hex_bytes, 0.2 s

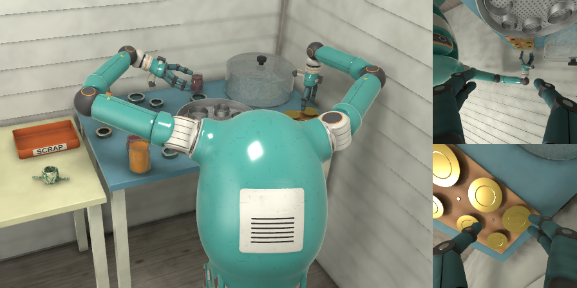R 431 983 1832, 0 100 1, 43 -1 90, 79, tips 0 -49 146, 12 47 147, -12 47 147. L -66 810 1654, 94 34 -2, 2 0 100, 101, tips 0 60 146, 12 -58 147, -12 -58 147. Base. Camera 1058, 3 55 83, 100 -5 0

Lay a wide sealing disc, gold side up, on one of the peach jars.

7B58A88778008008005F6800800800800800800800800800800800800800800800332800800800800800800800800800800800800
